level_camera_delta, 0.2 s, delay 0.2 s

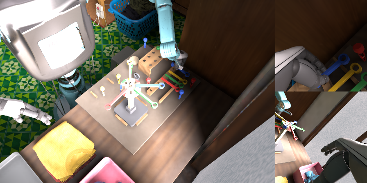R -326 638 285, 34 94 -4, 93 -34 -11, 96, tips 15 -12 123, 21 106 124, 4 106 125. L 235 901 715, -1 100 -2, -72 -2 -70, 5, tips 15 -37 124, 21 -57 125, 4 -57 125. Base. Camera 991, 1 85 53, 100 -2 0

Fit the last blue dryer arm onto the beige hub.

R500500500m500500500 L432423469500549500495t501485495i499510496m500505498
